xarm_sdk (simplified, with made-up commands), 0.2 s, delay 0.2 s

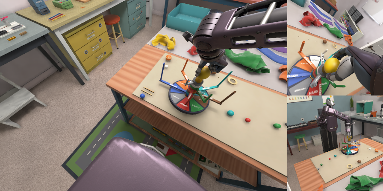R 501 31 197, -1 0 -100, 86 -51 -1, 45, tips 13 10 104, 20 67 105, 5 67 105, -8 33 49, -18 33 44. Base. Camera 107 41 514, 43 32 -85, 59 -80 0
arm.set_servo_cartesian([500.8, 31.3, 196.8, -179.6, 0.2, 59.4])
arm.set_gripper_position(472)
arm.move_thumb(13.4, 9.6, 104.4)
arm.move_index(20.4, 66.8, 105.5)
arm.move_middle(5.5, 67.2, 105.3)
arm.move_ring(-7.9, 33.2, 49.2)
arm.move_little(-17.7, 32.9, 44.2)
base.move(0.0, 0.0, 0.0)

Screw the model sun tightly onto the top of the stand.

arm.set_servo_cartesian([499.8, 32.2, 196.3, -180.1, 0.5, 24.9])
arm.set_gripper_position(329)
arm.move_thumb(13.2, 11.3, 104.4)
arm.move_index(20.4, 66.6, 105.4)
arm.move_middle(5.5, 66.4, 105.2)
arm.move_ring(-7.9, 33.8, 48.7)
arm.move_little(-17.7, 33.9, 43.3)
base.move(0.0, 0.1, 0.0)
